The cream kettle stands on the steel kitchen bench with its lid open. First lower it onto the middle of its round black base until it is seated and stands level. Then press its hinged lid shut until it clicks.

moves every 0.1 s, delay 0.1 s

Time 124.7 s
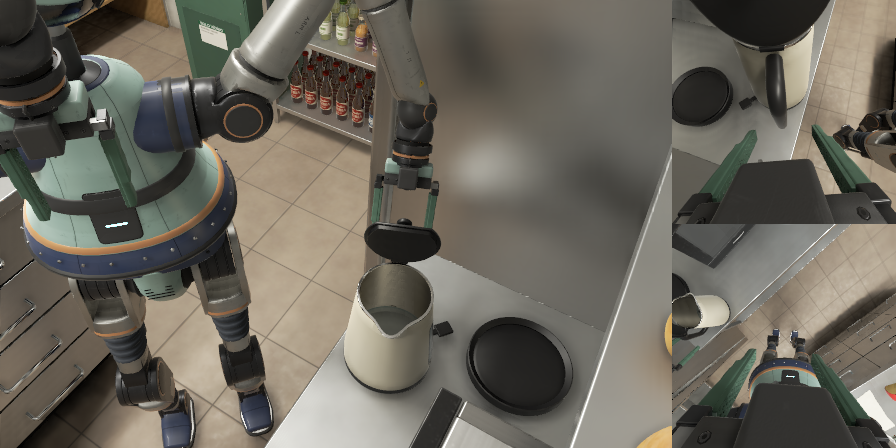C549 R434614355500600499403499477080e373578382 L531699411491585448401500517080e507584452

L496512469502500500500
L496513466502500499500
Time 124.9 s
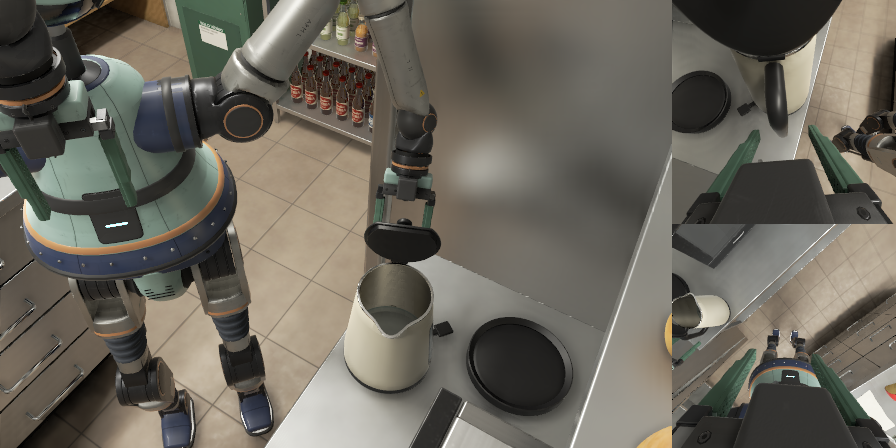C549 R434614355500600499403499477080e373578382 L531701406491586449401500517066e508585451

L495510468
L496506473501500500500
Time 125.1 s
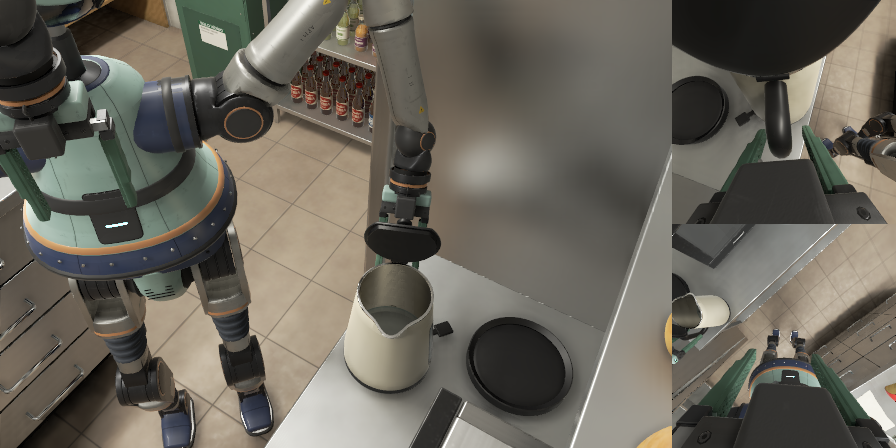C549 R434614355500600499403499477080e373578382 L530704397492586450401500517043e512588447

L497503481
L498502487
